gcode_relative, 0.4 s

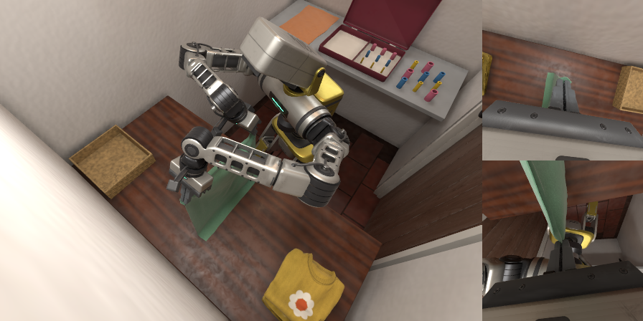R 251 56 1134, -46 6 -89, 32 -92 -23, 2. L 541 176 1135, 35 13 -93, 37 -93 1, 2. Base. Camera 554 479 1811, -27 -43 -86, -87 48 3

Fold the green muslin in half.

T1 G91 G1 X13.4 Y-50.1 Z-52.6 A0.4 B-2.8 C0.0 S0.0
T2 G91 G1 X13.5 Y-49.7 Z-52.5 A-0.7 B-1.7 C-0.2 S0.0
